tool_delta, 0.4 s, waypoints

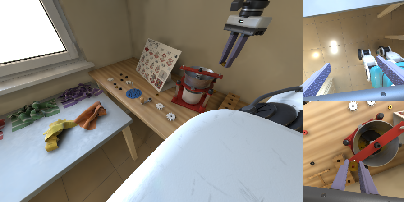R 338 190 459, 0 100 0, -23 0 97, 26. L -323 161 -146, 0 100 0, 70 0 72, 128. Base. Head -46 43. Camera 469, 0 68 73, 100 0 0

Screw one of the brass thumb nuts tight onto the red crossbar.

R502498519500500499474 L499500500500500500500 B500500500 E500500
